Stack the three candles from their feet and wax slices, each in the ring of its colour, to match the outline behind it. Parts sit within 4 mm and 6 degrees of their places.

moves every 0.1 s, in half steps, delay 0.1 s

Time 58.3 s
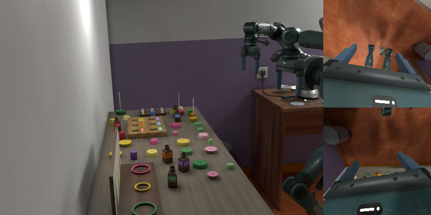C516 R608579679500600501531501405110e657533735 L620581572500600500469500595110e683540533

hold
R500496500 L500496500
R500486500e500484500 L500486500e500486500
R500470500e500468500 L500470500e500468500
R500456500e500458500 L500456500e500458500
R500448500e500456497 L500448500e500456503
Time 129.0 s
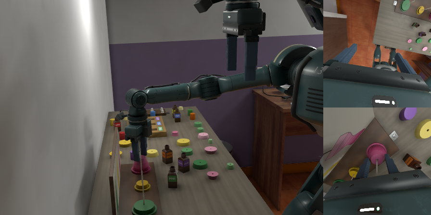C516 R475625523500600500540500592048e541572560 L541534423500600500490500600110e594506378

R500500500
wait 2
R512488496
R527476492
R540470507501500502500
R549470531502500503500
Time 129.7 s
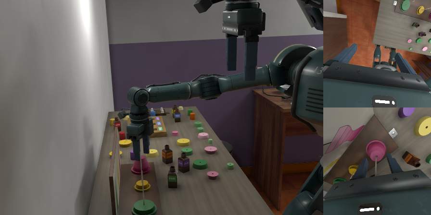C516 R478622522500600500540501592054e542572563 L541534423500600500490500600110e594506378

R546480563504500505500
R540494591502500506500
R532504607502500506500e551496595
R530508611503500508490
R528508608503500508500
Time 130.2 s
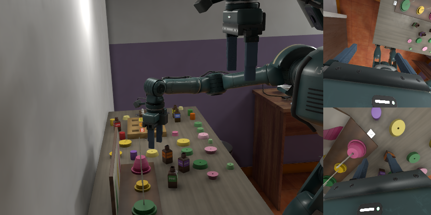C516 R489619540494600502540501592054e552572585 L541534423500600500490500600110e594506378

R528508608503500508500
R528506608503500508500
R530506608505500506500
R530506608505500506500
R528506608503500508500
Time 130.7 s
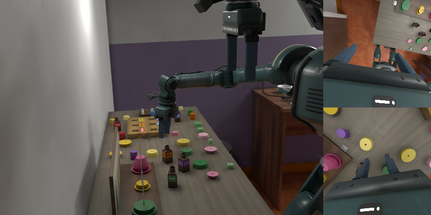C516 R497620569487599506540500592044e569570604 L541534423500600500490500600110e594506378

R528506608503500508500
R529506606505500509500
R529506609505500509500
R528508608503500508500
R527512600503500508500
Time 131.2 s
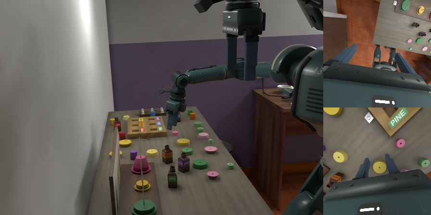C516 R505622598479597509540500592044e588564616 L541534423500600500490500600110e594506378

R524520590503500508500
R516528561
R508530529501502502500
R502520509
hold
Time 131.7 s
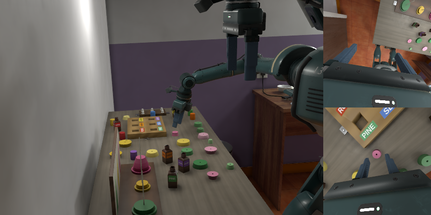C516 R510628617475596511540500592044e597560619 L541534423500600500490500600110e594506378

hold
hold
hold
hold
R495516496500500500497
R489534493500500500496
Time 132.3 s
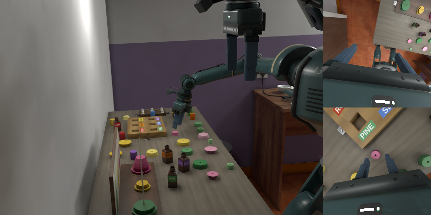C516 R510629617475596511540500591044e597560619 L541534423500600500490500600110e594506378

R492544493500500500497
R499540498
R500526500
R500510500
R500502500
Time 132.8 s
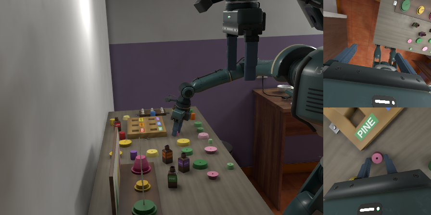C516 R508638616475596511540500591038e594563618 L541534423500600500490500600110e594506378

hold
R500500500500500500497
R500500500500500500496
R500500500500500500497
hold
R500500500500500500497
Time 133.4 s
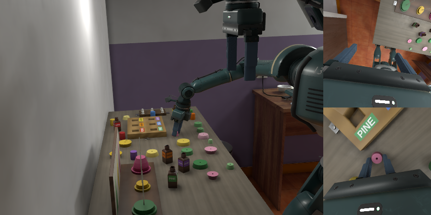C516 R508638616475596511540500592032e594563618 L541534423500600500490500600110e594506378

hold
hold
hold
R500482500
R499460498
R497430492
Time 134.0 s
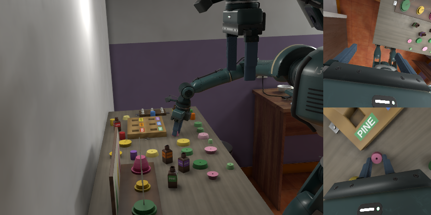C516 R508637616475596511540500592031e594563618 L541534423500600500490500600110e594506378

R493414478
R484418449
R475438426
R468458406e452512484
R465470398
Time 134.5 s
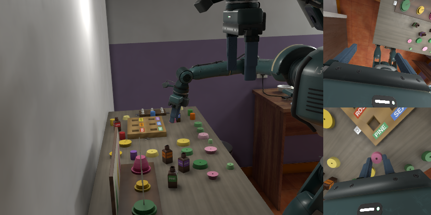C516 R505618606475596511540500592031e592561618 L541534423500600500490500600110e594506378

R465474396
R466476394
R465476396500498500500
R465478396
R465478396
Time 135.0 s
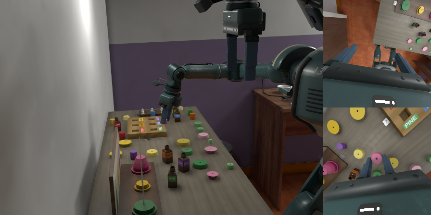C516 R496610578475596511540500592031e575566609 L541534423500600500490500600110e594506378

R465476396
R465474396
R466476397
R465476396
R465478396
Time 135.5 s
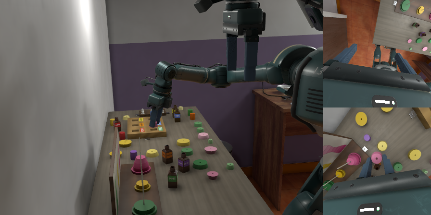C516 R486604550475596511540500592031e556568592 L541534423500600500490500600110e594506378

R466484397
R469490405e458486419
R475496426e470488435
R484500449e481492456
R492502476
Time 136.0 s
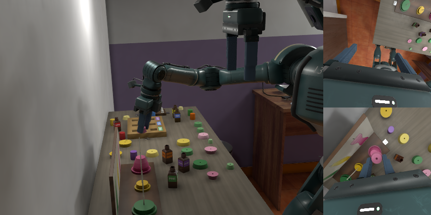C516 R478600525475596511540500592031e543565571 L541534423500600500490500600110e594506378

R497500492
hold
hold
R497512502
R494526505
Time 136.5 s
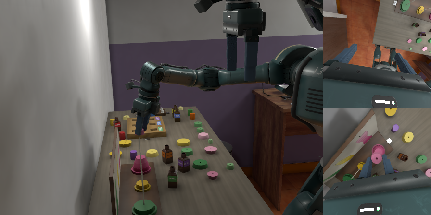C516 R477600522474596511540500592031e542565568 L541534423500600500490500600110e594506378

R495542504
R500554503
R501568502
R501576502
R500564500
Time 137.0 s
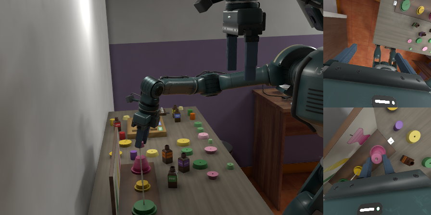C516 R476614522474596511540500592031e543570569 L541534423500600500490500600110e594506378

R500544500
R500522500
R500508500500500500512
hold
hold
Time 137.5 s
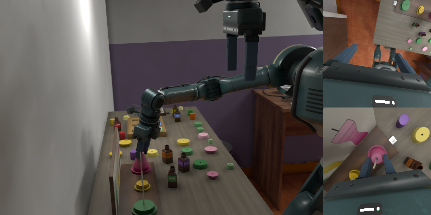C516 R476622522474596511540500592038e544575569 L541534423500600500490500600110e594506378

R500500500
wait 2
R512490496
R524478489500500500506
R545466480
R566460471
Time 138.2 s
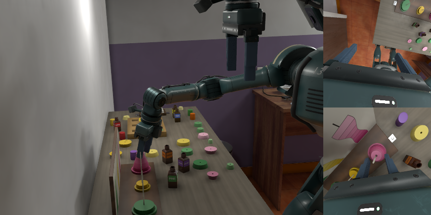C516 R478620521474596511540500592043e545575570 L541534423500600500490500600110e594506378

R583470466502498499500
R592484465502496499500
R598500470500494497500
R603510479499492498500
R603518486500492500500e517512525
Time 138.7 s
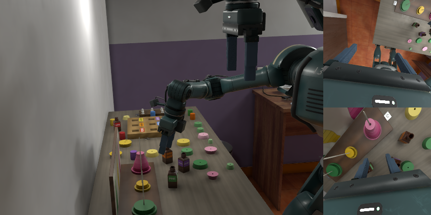C516 R500614513474596510537500593049e547576574 L541534423500600500490500600110e594506378

R602524492502490499500e512496526
R602528495502488499500e512498526
R600530496500488497500
R595536495500490497500
R582540498500492497500
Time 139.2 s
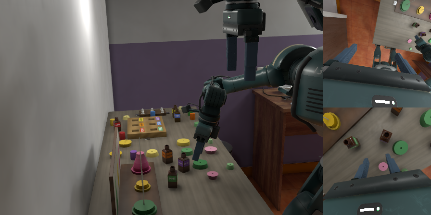C516 R527620510473596508528500596049e551578580 L541534423500600500490500600110e594506378

R554540498500494500500
R527534499
R509520498
hold
hold
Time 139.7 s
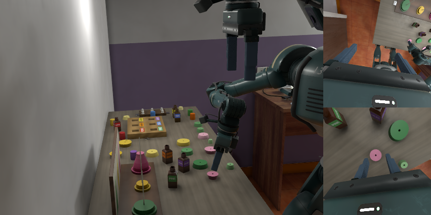C516 R540629510473596506524500597049e554584581 L541534423500600500490500600110e594506378

R498500501
R497502500
R495516496
R492530493
R495536496
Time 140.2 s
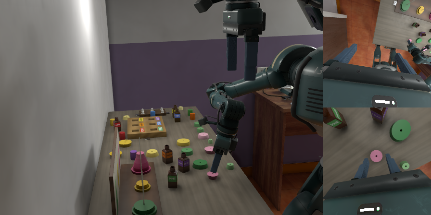C516 R539631509473596507524500597049e554584581 L541534423500600500490500600110e594506378

R497534500
R500524500
R500512500
hold
hold
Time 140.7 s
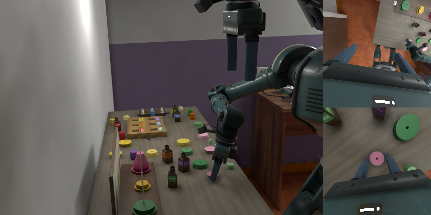C516 R538637509473596506524500597049e555587581 L541534423500600500490500600110e594506378

R500500500500500500486
hold
hold
hold
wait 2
R497482500
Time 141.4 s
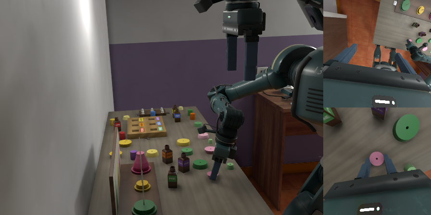C516 R538637509473596506524500597038e555587581 L541534423500600500490500600110e594506378

R491462502
R469444506
R443434511
R424430516
R415434518499500498500
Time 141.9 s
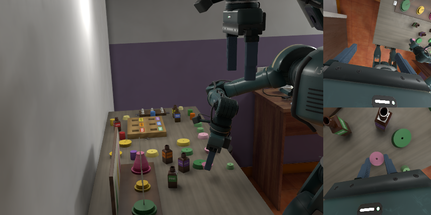C516 R532627510473596507524500597038e553581582 L541534423500600500490500600110e594506378

R411434518
R412436517
R412436517
R411438518
R408444518
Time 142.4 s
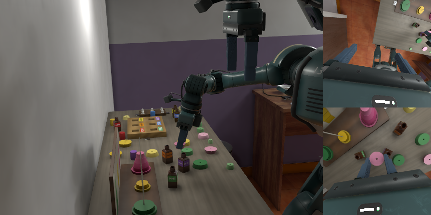C516 R509609515474596507524500597038e549570581 L541534423500600500490500600110e594506378

R405454518
R402474520
R405492521
R425502517
R450502511500500503500
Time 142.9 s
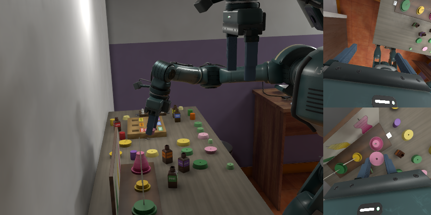C516 R483599521474596507524500597038e544564574 L541534423500600500490500600110e594506378

R475502504
R493502501
hold
hold
hold
R498512501
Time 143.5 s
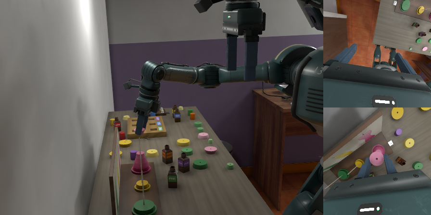C516 R477599522473596507524500597038e543563571 L541534423500600500490500600110e594506378

R494524502
R496536501
R500542500
R501554502
R501562502
